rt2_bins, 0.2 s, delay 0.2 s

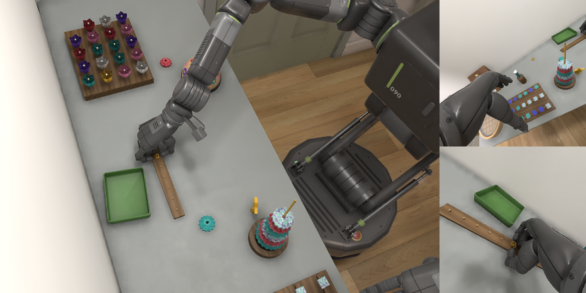R 693 -273 3, 5 13 -99, 98 -20 2, 10, tips 17 29 106, 18 65 108, 6 44 74, -10 40 66, -22 39 60. L 534 276 293, -2 -8 -100, -98 20 0, 96, tips 15 12 123, 21 -106 124, 4 -106 125, -13 -107 122, -28 -104 102. Camera 901 168 978, -34 -34 -88, -82 56 9

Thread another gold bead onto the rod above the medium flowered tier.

0 128 128 128 128 128 128 249 128 129 128 128 126 128 128 128 128 128 128 128 128 128 128 128 128 128 128 128 128 0 128 128 128 128 128 128 128 128 128 128 128 128 128 128 128
